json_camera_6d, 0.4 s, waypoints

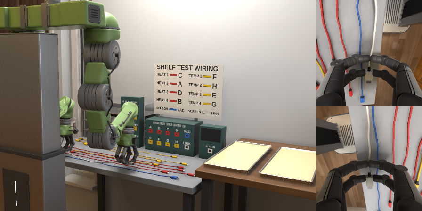R -153 279 1673, -6 100 7, 54 -3 84, 0, tips 18 -8 130, 18 5 131, -18 14 129, -18 -14 130. L -504 247 1867, -8 99 8, -49 3 -87, 0, tips 19 8 130, 18 -5 130, -18 -14 130, -18 14 130. Base. Camera 1351, 1 -99 -14
{"right": {"position": [-0.153, 0.279, 1.673], "rotation": [-0.836, -0.089, 0.541, 0.545, -0.031, 0.838], "gripper": 0.000, "thumb": [0.018, -0.008, 0.130], "index": [0.018, 0.005, 0.131], "middle": [-0.018, 0.014, 0.129], "ring": [-0.018, -0.014, 0.130]}, "left": {"position": [-0.504, 0.247, 1.867], "rotation": [0.869, 0.105, -0.483, -0.489, 0.031, -0.872], "gripper": 0.000, "thumb": [0.019, 0.008, 0.130], "index": [0.018, -0.005, 0.130], "middle": [-0.018, -0.014, 0.130], "ring": [-0.018, 0.014, 0.130]}, "base": [0.000, 0.000, 0.000]}

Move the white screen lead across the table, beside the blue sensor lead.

{"right": {"position": [-0.153, 0.305, 1.678], "rotation": [-0.836, -0.089, 0.541, 0.545, -0.031, 0.838], "gripper": 0.000, "thumb": [0.018, 0.001, 0.124], "index": [0.018, -0.010, 0.120], "middle": [-0.018, 0.001, 0.123], "ring": [-0.018, 0.000, 0.122]}, "left": {"position": [-0.505, 0.275, 1.873], "rotation": [0.869, 0.105, -0.483, -0.489, 0.031, -0.872], "gripper": 0.000, "thumb": [0.018, -0.001, 0.124], "index": [0.018, 0.009, 0.121], "middle": [-0.018, -0.001, 0.122], "ring": [-0.018, 0.001, 0.123]}, "base": [0.000, 0.000, 0.000]}
